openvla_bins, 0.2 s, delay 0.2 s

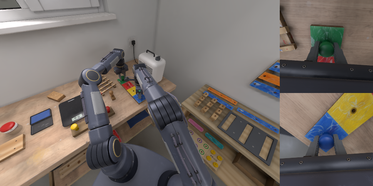R 0 16 702, 0 67 74, 6 -74 67, 32. L -154 -134 840, 0 67 74, 82 -43 39, 32. Base. Camera 575, 0 -67 -74

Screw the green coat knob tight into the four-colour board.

128 128 128 128 128 128 116 128 128 128 128 128 128 116 128 128 128
